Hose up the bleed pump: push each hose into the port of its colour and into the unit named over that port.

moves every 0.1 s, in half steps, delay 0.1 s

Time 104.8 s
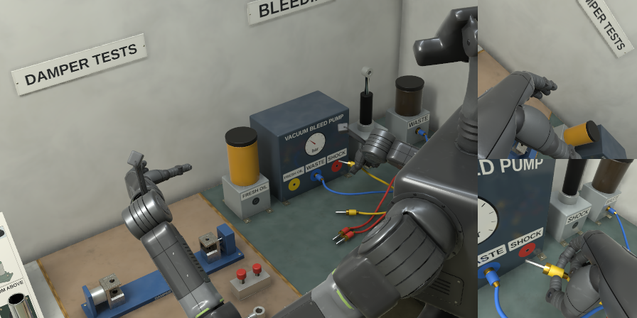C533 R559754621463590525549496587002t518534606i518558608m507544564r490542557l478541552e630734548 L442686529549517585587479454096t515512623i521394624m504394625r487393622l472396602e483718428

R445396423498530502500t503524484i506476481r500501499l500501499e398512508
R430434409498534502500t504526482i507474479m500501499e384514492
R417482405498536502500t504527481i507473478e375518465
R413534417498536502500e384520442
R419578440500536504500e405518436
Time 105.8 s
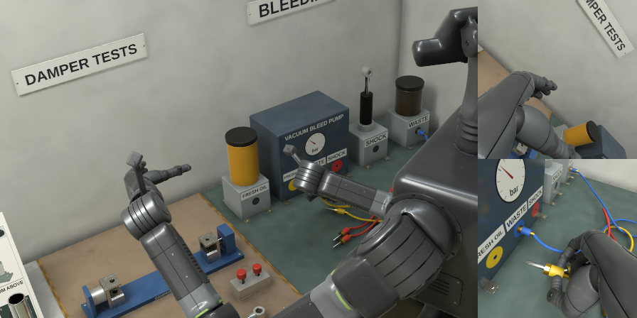C533 R529769602477589539585499553002t517535605i519558608m507545562r490543555l478542551e589738536 L442686529549517585587479454096t515512623i521394624m504394625r487393622l472396602e483718428

R477526538
R490506519
hold
R502496502t504524484i506474481
Rt504526481i507473478
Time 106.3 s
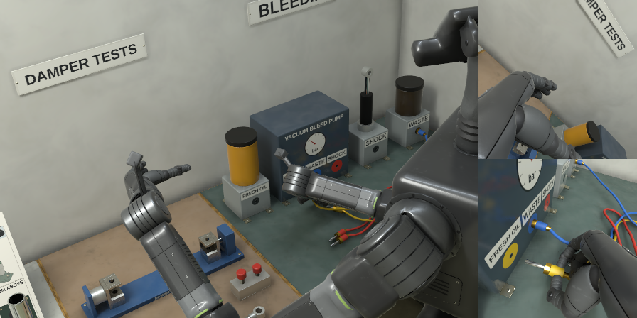C533 R526773607477589539586500551001t517535605i518558608m507545562r489543555l478542551e585735538 L442686528549517585587479454096t515512623i521394624m504394625r487393622l472396602e483718427

hold
hold
hold
hold
R504498498
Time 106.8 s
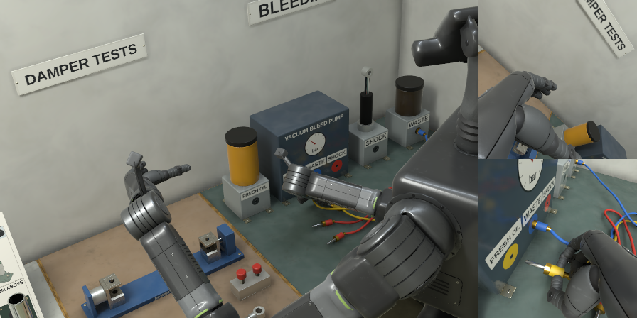C533 R526773608477589539586500551001t517535605i518559608m507545562r489543555l478542551e584735539 L442686529549517585587479454096t515512623i521394624m504394625r487393622l472396602e483718428

hold
hold
hold
hold
hold
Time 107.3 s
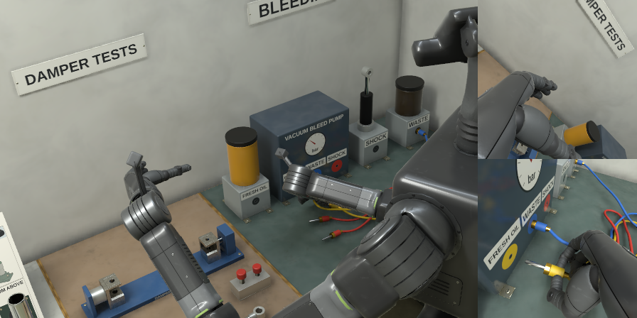C533 R526773607477589539586500551001t517535605i518559608m507545562r489543555l478542551e585735538 L442686529549517585587479454096t515512623i521394624m504394625r487393622l472396602e483718428

hold
hold
Rt505525483i507473479
hold
Rt504526482i507472477
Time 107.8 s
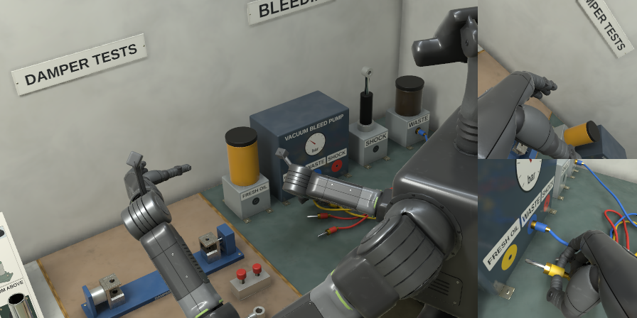C533 R526773608477589539586500551001t518535605i518559608m507545562r489543555l478542551e585735538 L442686529549517585587479454096t515512623i521394624m504394625r487393622l472396602e483718428

hold
hold
hold
Rt504524484i506474479
Rt504521487i506476483m500501499r500501499l500501499
